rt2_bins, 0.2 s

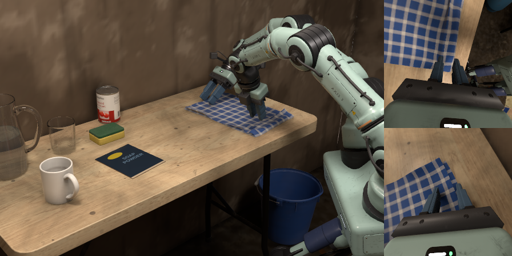R 362 -552 21, 57 43 -70, 58 -81 -2, 40. L 198 -320 69, -27 -32 -91, -76 65 0, 24. Camera 339 1130 706, 4 -90 -43, -100 -5 1

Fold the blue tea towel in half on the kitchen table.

0 129 127 128 128 128 128 173 128 128 128 128 128 128 190
